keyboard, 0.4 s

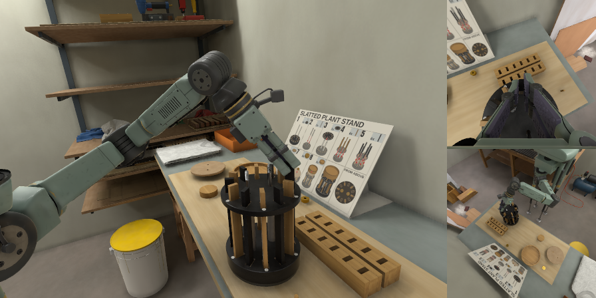R 118 208 508, 59 81 -2, -4 0 -100, 8. Base. Camera 1272, -3 31 95, 100 9 0

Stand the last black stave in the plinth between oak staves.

> f26 z15
